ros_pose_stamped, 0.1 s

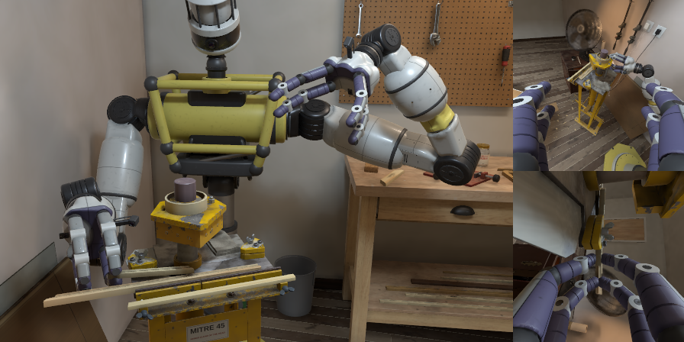R 929 -97 14, 85 49 -19, 16 9 98, 4, tips 29 -14 234, 29 16 234, -29 9 233, -29 -9 233. L 545 330 283, 63 -56 -53, -57 -80 17, 202, tips 29 117 235, 29 -117 234, -29 -117 234, -29 117 234. Camera 1722 278 476, -96 -8 -28, -8 100 1
right_pose: {position: {x: 0.9294, y: -0.0966, z: 0.0139}, orientation: {x: 0.388, y: 0.665, z: 0.552, w: 0.320}}
right_gripper: {position: 0.0040}
right_thumb: {thumb_x: 0.0294, thumb_y: -0.0137, thumb_z: 0.2337}
right_index: {index_x: 0.0295, index_y: 0.0159, index_z: 0.2341}
right_middle: {middle_x: -0.0295, middle_y: 0.0092, middle_z: 0.2331}
right_ring: {ring_x: -0.0295, ring_y: -0.0095, ring_z: 0.2330}
left_pose: {position: {x: 0.5455, y: 0.3303, z: 0.2827}, orientation: {x: 0.845, y: -0.226, z: 0.433, w: 0.216}}
left_gripper: {position: 0.2017}
left_thumb: {thumb_x: 0.0295, thumb_y: 0.1169, thumb_z: 0.2345}
left_index: {index_x: 0.0295, index_y: -0.1169, index_z: 0.2345}
left_middle: {middle_x: -0.0295, middle_y: -0.1169, middle_z: 0.2345}
left_ring: {ring_x: -0.0295, ring_y: 0.1169, ring_z: 0.2345}

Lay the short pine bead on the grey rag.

right_pose: {position: {x: 0.9345, y: -0.1147, z: 0.0356}, orientation: {x: 0.399, y: 0.683, z: 0.529, w: 0.307}}
right_gripper: {position: 0.0000}
right_thumb: {thumb_x: 0.0295, thumb_y: 0.0138, thumb_z: 0.2202}
right_index: {index_x: 0.0295, index_y: -0.0250, index_z: 0.2122}
right_middle: {middle_x: -0.0295, middle_y: -0.0263, middle_z: 0.2126}
right_ring: {ring_x: -0.0295, ring_y: 0.0264, ring_z: 0.2126}
left_pose: {position: {x: 0.5452, y: 0.3305, z: 0.2828}, orientation: {x: 0.845, y: -0.227, z: 0.433, w: 0.216}}
